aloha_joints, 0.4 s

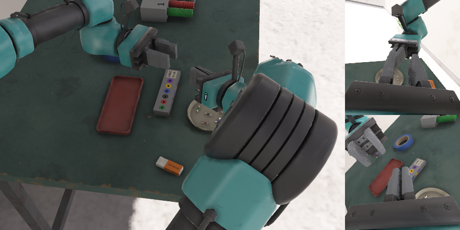R joints 20 39 88 80 53 64, 707 -309 135, 64 73 -24, 68 -68 -27, 4. L joints -20 75 38 75 81 75, 713 -241 184, -30 -95 3, -96 30 0, 26. Camera 68 -380 804, 61 13 -78, 17 -99 -3
[-0.354, 1.301, 0.672, 1.306, 1.420, 1.302, 0.28, 0.348, 0.683, 1.532, 1.398, 0.925, 1.124, 0.04]

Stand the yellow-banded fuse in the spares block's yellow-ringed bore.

[-0.355, 1.301, 0.671, 1.306, 1.420, 1.303, 0.28, 0.358, 0.810, 1.327, 1.304, 1.401, 0.942, 0.00]
